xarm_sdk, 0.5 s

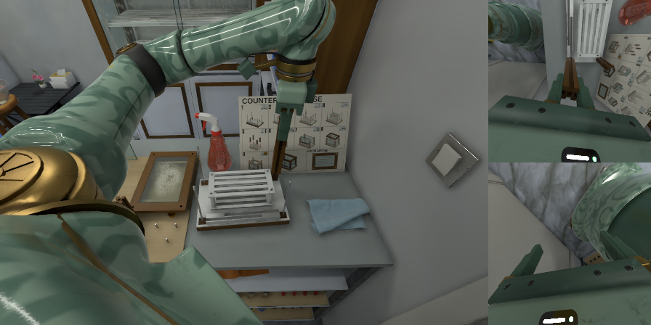R -9 -254 641, 1 0 -100, -32 95 -1, 110. L 424 263 1232, -2 1 -100, 82 58 -2, 24. Base. Camera 86 56 1520, 51 49 -71, 69 -72 0
right.set_servo_cartesian([-8.9, -254.0, 640.6, -179.6, 0.5, -161.2])
right.set_gripper_position(850)
left.set_servo_cartesian([423.8, 263.4, 1232.5, -179.1, -1.0, 125.1])
left.set_gripper_position(183)
base.move(0.0, 0.0, 0.0)

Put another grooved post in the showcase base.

right.set_servo_cartesian([-8.8, -253.8, 641.0, -179.6, 0.6, -161.2])
left.set_servo_cartesian([468.2, 223.7, 1204.6, -179.4, -0.3, 138.4])
left.set_gripper_position(144)
base.move(-0.1, 0.0, 0.0)
